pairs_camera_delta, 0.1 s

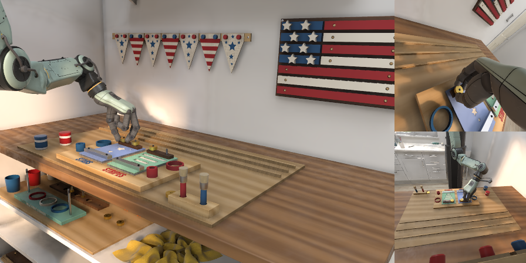R -252 17 1210, 1 97 25, 100 1 -10, 14, tips 14 40 147, 32 71 149, 7 74 150, -14 51 67. Base. Camera 380, 2 -97 -24

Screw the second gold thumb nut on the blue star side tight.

position x=+1 y=+0 z=-3 rotation rx=-0.2 ry=+0.3 rz=+0.2 grip=-13 thumb thumb_x=-1 thumb_y=+0 thumb_z=+0 index index_x=+0 index_y=+1 index_z=+0 middle middle_x=+0 middle_y=+1 middle_z=+0 ring ring_x=+1 ring_y=+0 ring_z=+1 | base forward=+0 left=+0 turn_left=+0.0
